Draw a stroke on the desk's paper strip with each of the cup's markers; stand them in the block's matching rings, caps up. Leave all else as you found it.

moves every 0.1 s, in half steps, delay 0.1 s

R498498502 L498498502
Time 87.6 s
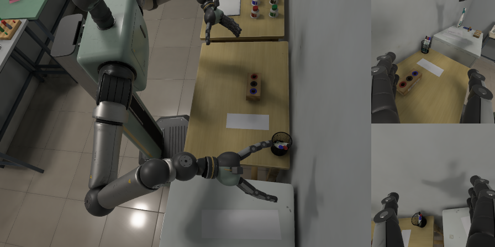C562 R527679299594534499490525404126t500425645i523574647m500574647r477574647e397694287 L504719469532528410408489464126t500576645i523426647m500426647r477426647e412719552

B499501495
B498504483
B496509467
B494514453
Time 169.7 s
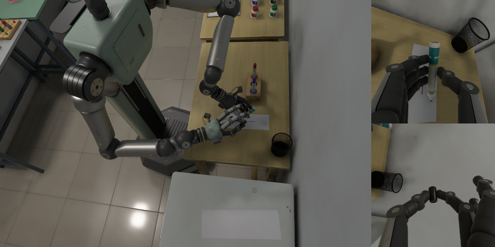C562 R515733362597508525501403524008t500486644i523577645m500512646r477577645e371744352 L523775396570564469487469406010t500514645i523486646m500486646r477486646e512687477

hold
hold
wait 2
R499500504
hold
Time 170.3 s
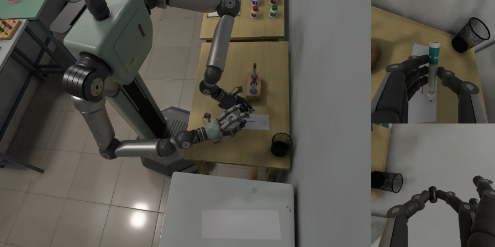C562 R515733363597507525501403524008t500486644i523577645m500512646r477577645e371744352 L523776397570564469487469406010t500514645i523486646m500486646r477486646e512687477

hold
hold
L504514501
L511528498
L523524496
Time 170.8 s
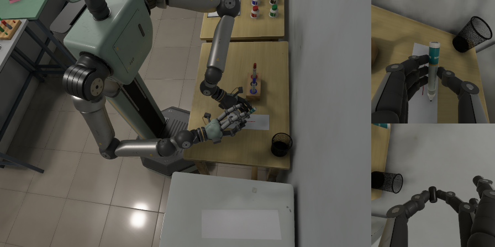C562 R515733363597507525501403524008t500486644i523577645m500512646r477577645e371745352 L524778397570565469487469406010t500514644i523486646m500486646r477486646e512687476

L533514495
L541504496
L545500497
L547498495
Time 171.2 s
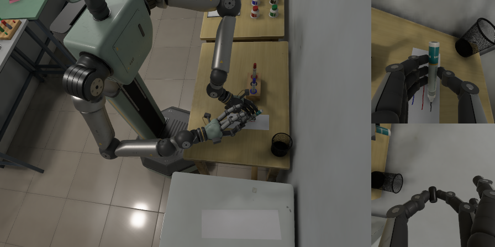C562 R515733363597507525501403524008t500486644i523577645m500512646r477577645e371745352 L532781395570565469487468406010t500514644i523485647m500486646r477487646e512683473

L546498493
L545500495
L547498495
L545490497t500473485i500517492m500516493
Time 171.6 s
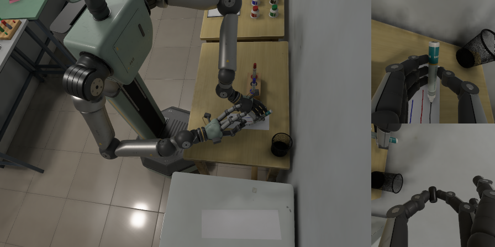C562 R515733363597507525501403524008t500486644i523577645m500512646r477577645e371745352 L542781393569565468487468406010t500514644i523485647m500486646r477487646e512679472

L537480498500498500500
L523454496495496503500
L507432495488494510500
L493430493481492517500
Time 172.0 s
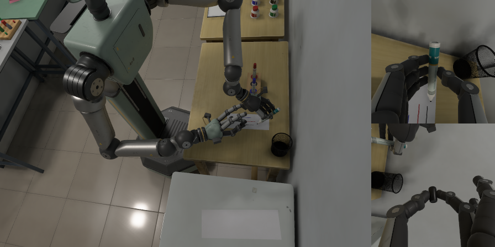C562 R515733363597508525501403524008t500486644i523577645m500512646r477577645e371745352 L549774392569565468489466407010t500514644i523486646m500486646r477486646e513675473

L487440492476488521500i500516493r500516493
L485446492474486524500
L483448491474488524500
L483448491476488523500
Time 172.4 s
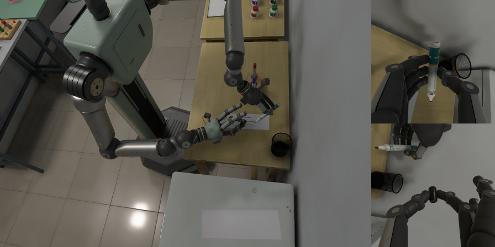C562 R515733363597507525501403524008t500486644i523577645m500512646r477577645e371745352 L546761390561570462504449414010t500514644i523486646m500486646r477486646e515670482

L483446491476488524500
L485448492474488524500
L485448492474488524500
L483448491474488522500
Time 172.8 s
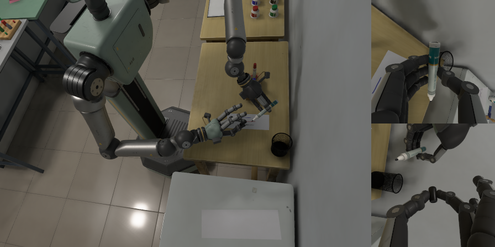C562 R515733363597507525501403524008t500486644i523577645m500512646r477577645e371745352 L543750388552572454522437426010t500514644i523486646m500486646r477486646e516668491

L483448491474488522500
L483448491476488524500
L483452489478488523500
L478464484483492516500
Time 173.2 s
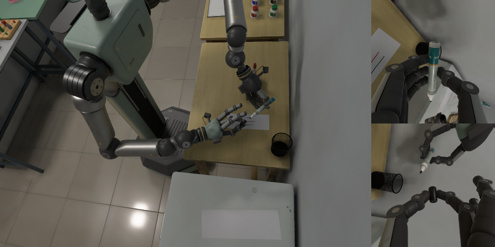C562 R515733363597507525501403524008t500486644i523577645m500512646r477577645e371745352 L540739385543571445540430441010t500514644i523486646m500486646r477486646e515667498

L471482479491496507500
L478490484
hold
L500498502500500500500
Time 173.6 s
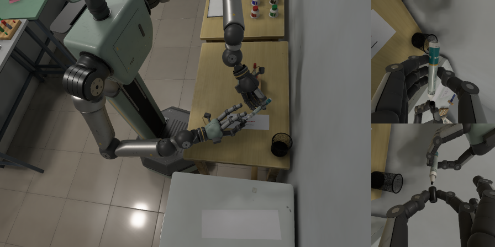C562 R515733363597507525501403524008t500486644i523577645m500512646r477577645e371745352 L536735382542570442546429447010t500514644i523486646m500486646r477486646e515667497

hold
L498498500
L487498490
L479498482500500498500
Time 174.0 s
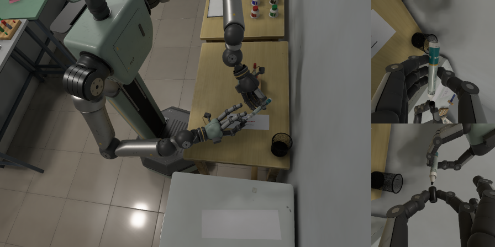C562 R515733363597508525501403524008t500486644i523577645m500512646r477577645e371745352 L535735382541570442546429447010t500514644i523486646m500486646r477486646e515667497

L479498482e502492474
L484496487e501490480
L493492495e500496490
L496490499
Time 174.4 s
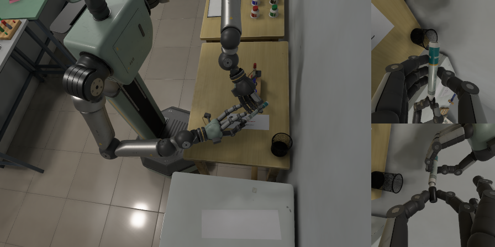C562 R515733363597507525501403524008t500486644i523577645m500512646r477577645e371745352 L532735378542570442546429447010t500514644i523485646m500486646r477486646e516665493

L496496499497500506500
L494504499492498511500
L490512500485494518500
L488516500482492521500
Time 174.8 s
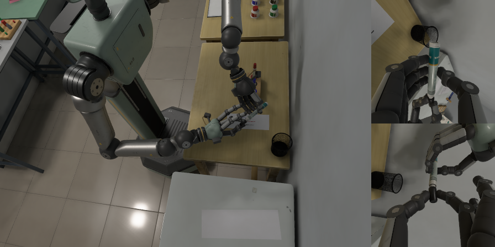C562 R515733363597507525501403524008t500486644i523577645m500512646r477577645e371745352 L531735378539570440550429450010t500514644i523486646m500486646r477486646e516666494

L492510501488494514500
L496502501495498505500
R498498500 Lt500473486r500517492
hold
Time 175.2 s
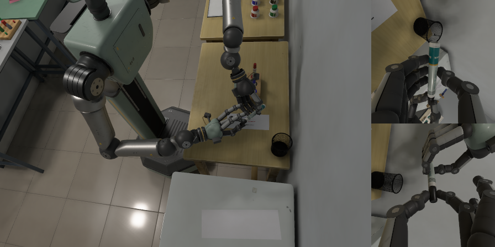C562 R515733363597508525501403524008t500486644i523577645m500512646r477577645e371745352 L530737378535569436558431457010t500514644i523486646m500486646r477486646e515670497

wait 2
Rt500514494m500478489
R499498504t500501500m500499500
R503500507t500499500m500501500
R505500509
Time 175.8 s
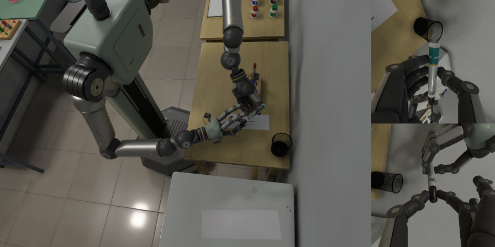C562 R515733363597508525501403524010t500486644i523577645m500513646r477577645e371745352 L530737378535569436558431457010t500514645i523486646m500486646r477487646e515671497

R512502514t500499499m500499499
R516502517t500499500i500502499m500500499r500502499
R512502514t500495500i500505498m500505500r500505498
R506502511t500491501i500514493m500508500r500514493
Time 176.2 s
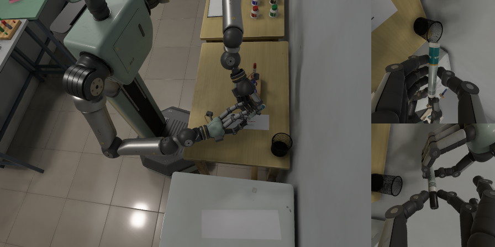C562 R518734365597507525501403524014t500483644i523577645m500515646r477578644e373745354 L530737378535569436558431457010t500514645i523486646m500486646r477487646e515671497

R503500507t500490500i500515492m500508500r500514492
Rt500495500i500516490m500504500r500516490
Rt500499500i500512492r500513491
Ri500509493r500509493
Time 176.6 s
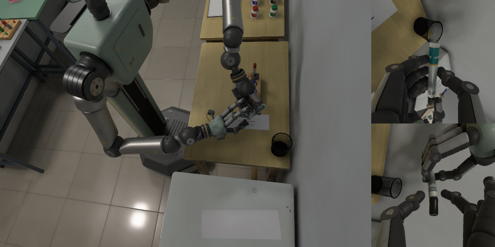C562 R519734367597507525501403524030t500475644i523593637m500522646r477593637e375746355 L530737378535569436558431457010t500514645i523486646m500486646r477487646e515671497

Rt500500501i500505495r500505496
Rt500503500m500496500
R500498502t500504500
Rt500505500m500496500
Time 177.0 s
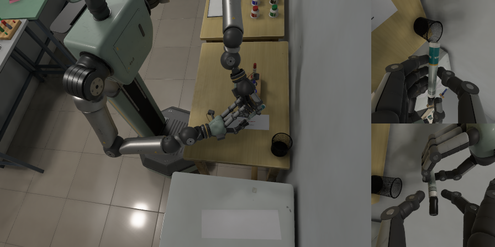C562 R519734367597508525501403524029t500476645i523599632m500522646r477602629e375746355 L530737378535569436558431457010t500514645i523486646m500486646r477487646e515671497

Rt500505500m500496500
Rt500504500m500496500
Rt500504500m500496500
Rt500504500m500496500
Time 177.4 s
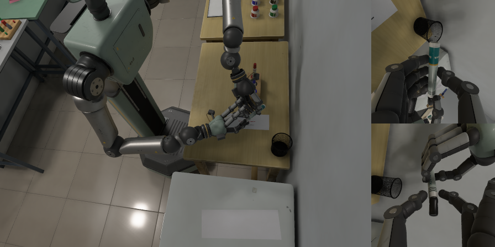C562 R519734367597508525501403524018t500481645i523598633m500517646r477603629e375746355 L530737378535569436558431457010t500514645i523486646m500486646r477487646e515671497

Rt500504500m500496500
Rt500502499m500498499
Rt500506498i500502498m500490496r500498502
Rt500511495i500499501m500482492r500495505 Lt500479490i500512495m500512495r500513494
Rt500513494i500496503m500480491r500492506 L498498502t500493498i500504499m500504499r500504499
Rt500514494i500495504r500493506 Lt500501500i500499500m500499500r500499500
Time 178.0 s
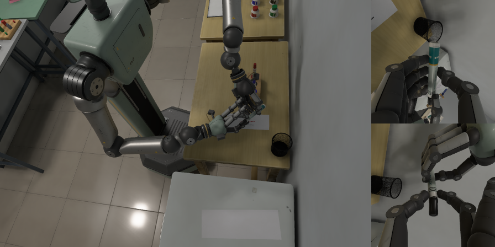C562 R519734367597508525501403524012t500484644i523596635m500513646r477599632e375746355 L530737378535569436558431457011t500514645i523485646m500486646r477486646e515671497

Rt500513495i500495504r500494505
Ri500494504r500493505 Li500499500
Ri500496502 Lt500500499m500499500r500499500
L497496506t500502500i500497500m500497500r500497500
